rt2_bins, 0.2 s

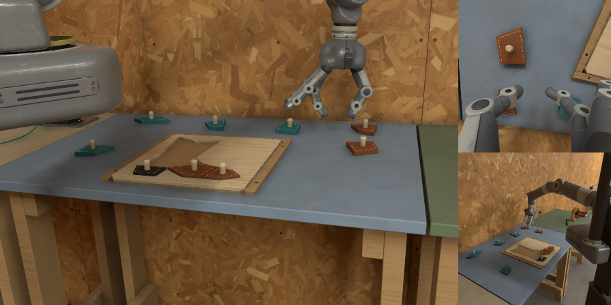R 786 178 83, -5 4 -100, -78 62 6, 43, tips 0 -34 176, 30 122 160, 0 32 178, -30 122 160. Base. Camera -40 -689 366, 48 82 -31, 85 -52 -5

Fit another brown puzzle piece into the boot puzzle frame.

0 128 128 128 128 128 128 183 128 128 128 128 128 128 128 128 128 128 128 128 168 128 130
